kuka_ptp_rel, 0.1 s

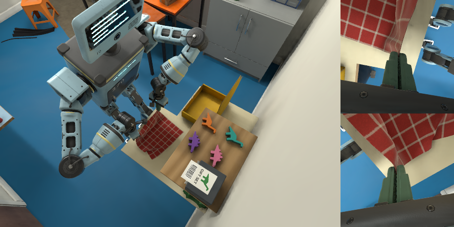R joints 90 52 -91 141 64 -88 -160, 303 -185 867, 4 1 -100, 94 -35 4, 2. L joints 127 15 -126 131 71 -49 -150, 300 39 867, 3 -17 -98, -100 -1 -3, 2. Torso joints 445. Base. Camera 742 -372 1936, -30 35 -89, 80 60 -3

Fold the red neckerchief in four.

R: PTP_REL {A1 0.35, A2 0.01, A3 0.61, A4 -0.89, A5 1.32, A6 0.11, A7 -0.17}
R: GRIP(0.0)
L: PTP_REL {A1 0.66, A2 0.32, A3 0.30, A4 -1.44, A5 2.16, A6 0.33, A7 -1.78}
L: GRIP(2.5)
